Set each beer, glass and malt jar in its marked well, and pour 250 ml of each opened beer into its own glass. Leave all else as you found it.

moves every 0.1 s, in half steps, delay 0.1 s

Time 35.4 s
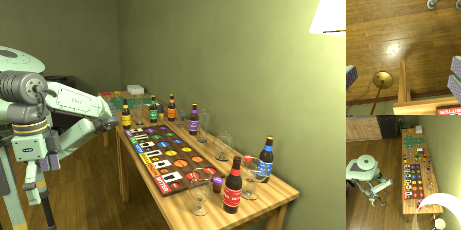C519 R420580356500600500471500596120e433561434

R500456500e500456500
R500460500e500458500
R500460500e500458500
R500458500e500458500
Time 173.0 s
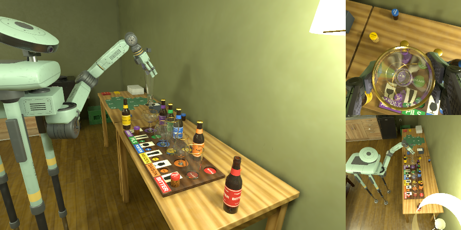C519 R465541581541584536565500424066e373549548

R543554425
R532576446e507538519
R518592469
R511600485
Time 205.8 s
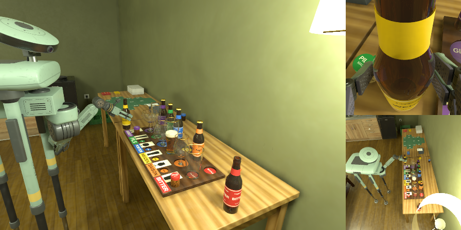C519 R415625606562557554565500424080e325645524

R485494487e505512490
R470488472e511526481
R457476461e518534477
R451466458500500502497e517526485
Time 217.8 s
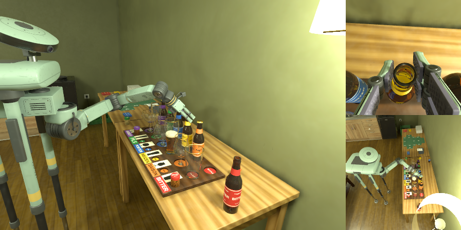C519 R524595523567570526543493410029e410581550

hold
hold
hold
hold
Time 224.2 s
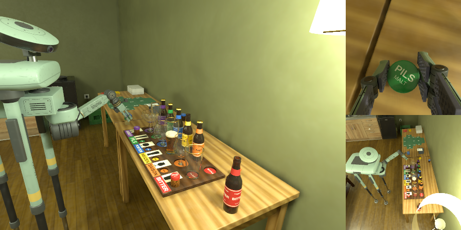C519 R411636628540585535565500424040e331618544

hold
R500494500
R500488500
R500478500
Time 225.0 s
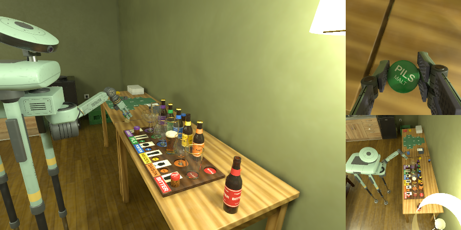C519 R411629628540585535565500424039e331614545

hold
hold
hold
R501490482500502500500
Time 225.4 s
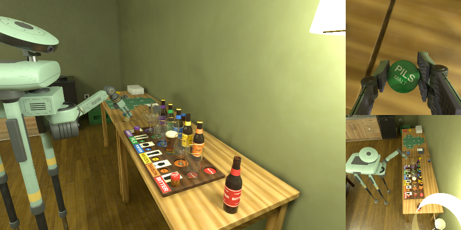C519 R411628628540585535565500424039e331613545

R503478462500506500500
R504466440500510500500
R505460426498512500500
R508456412498514500500
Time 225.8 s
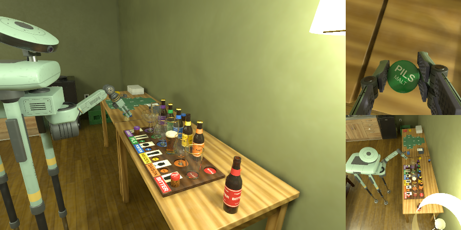C519 R412622617542585533561500421039e327613543

R511454405498516500500
R513456401498518500500
R515462399498518500500e487500491
R523476397498518500500e494506494
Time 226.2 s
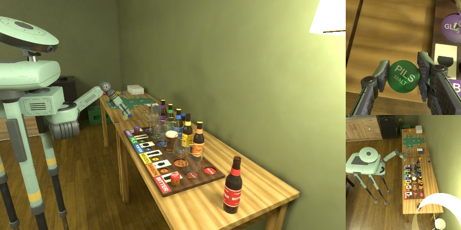C519 R414614599545585528553500415039e322612541

R533488396498518500500
R545496399498516500500
R553498405498516500500
R562506410498518500500
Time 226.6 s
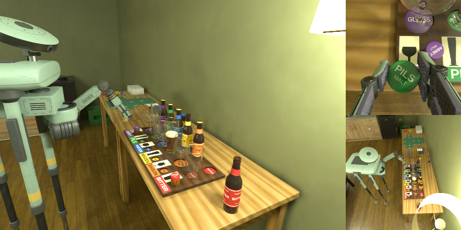C519 R423611576549585522541500409039e323613541

R570512417500518500500
R573522425500516500500
R575530431498516500500
R575534437498516500500
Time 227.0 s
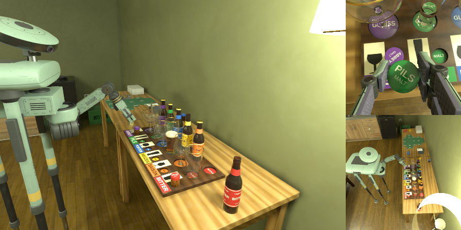C519 R435615562550585517531500405039e331614545

R570536441500516500500
R564538446500514498500
R557542452500512498500
R538544469
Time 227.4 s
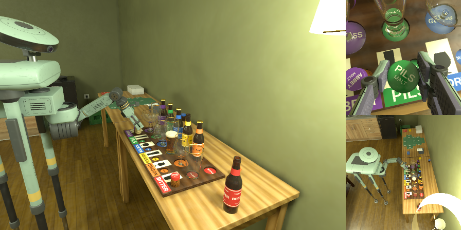C519 R449622550552585511521500402039e341617549

R519540485500504500500
R504524496
hold
hold
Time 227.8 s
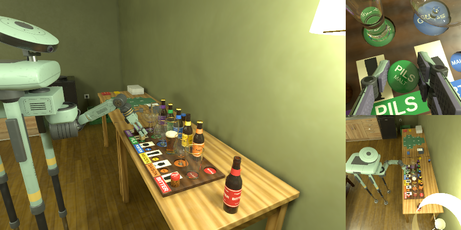C519 R453629547552585510519500402039e342620548

hold
R500502500
R500506500
R498510500
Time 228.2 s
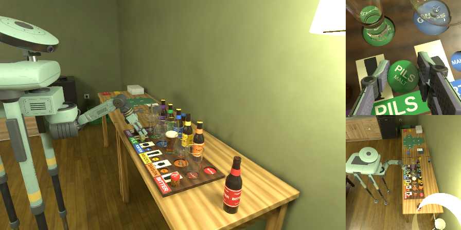C519 R453630547552585510519500402039e342620548

R498510500
R500510500
R500510500
R500512500
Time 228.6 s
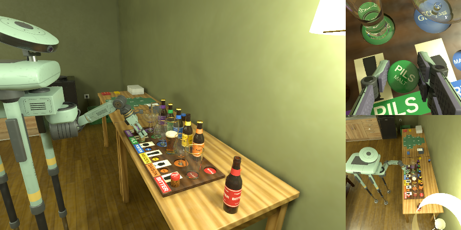C519 R453632547552585510519500402039e341622547

R500510500
R500508500
hold
hold
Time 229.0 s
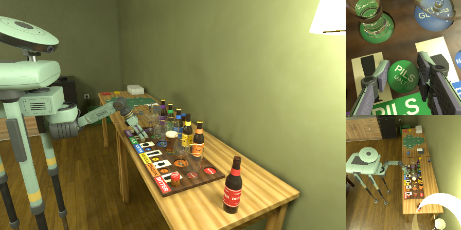C519 R453634547552585510519500402039e341623547

R500500500500500500521
hold
hold
hold
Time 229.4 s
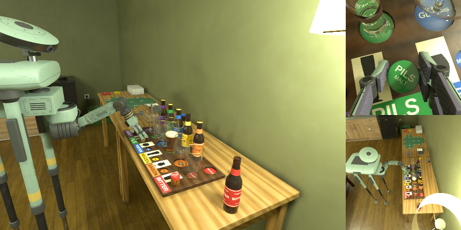C519 R453634547552585510519500402049e341623547

hold
hold
hold
hold
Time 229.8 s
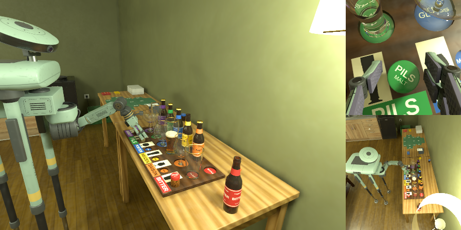C519 R453634547552585510519500402061e341623547

R498480500e508496505
R498458500e511480513
R494436500
R492420497500500500503
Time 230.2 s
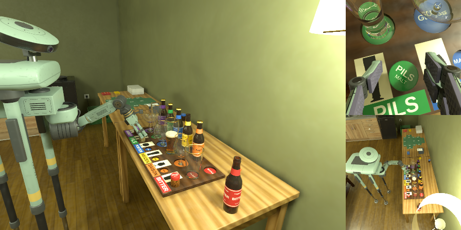C519 R453628547552585510519500402061e342619549

R494406500
R498400500500500500504
R500404500
R500416500
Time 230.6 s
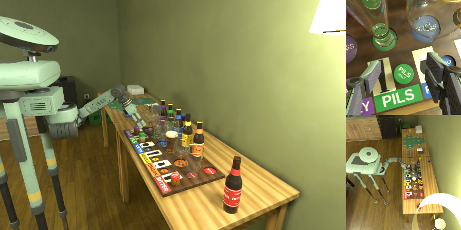C519 R452607546552585510519500402066e346605554

R500430500
R500450500
R500474500
hold
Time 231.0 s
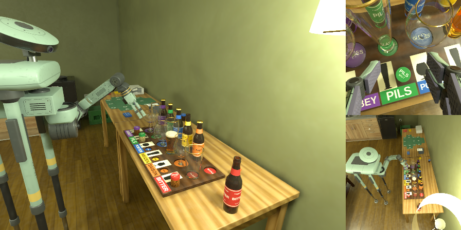C519 R451595546552585510519500402065e348597555

hold
hold
R500500500
hold
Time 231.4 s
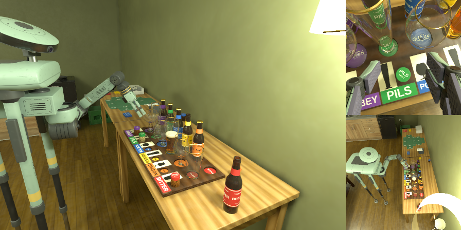C519 R452595546552585510519500402066e348597555

B501503500
B502509500
B503516500
B503523500
